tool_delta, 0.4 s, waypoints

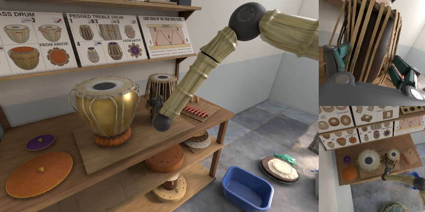R 37 387 826, 9 0 100, 100 0 -9, 103. Base. Camera 581, 0 46 89, 100 -1 0

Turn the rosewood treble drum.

R500516506525500500482 B500500500
